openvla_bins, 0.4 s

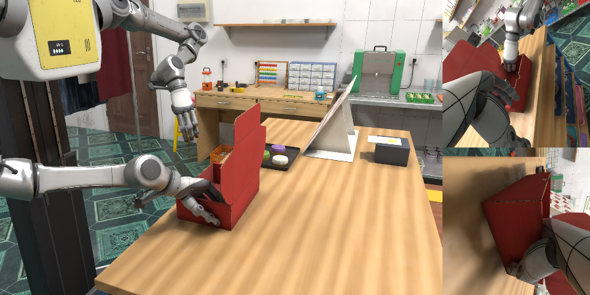R -11 187 890, 67 74 -6, 39 -29 87, 4, tips 17 43 134, 24 63 134, 7 63 134, -11 62 131. L -120 -50 1161, 19 90 39, -27 -33 90, 71, tips 12 -8 134, 25 -95 136, 6 -95 135, -12 -95 131. Base. Camera 1366, -1 -94 -35

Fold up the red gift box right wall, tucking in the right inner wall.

129 127 127 128 128 128 15 126 111 135 130 137 131 128 133 130 128 132 129 128 128 128 128 128 128 175 128 128 128 128 128 128 128 128 128 128 128 128 128 128 128
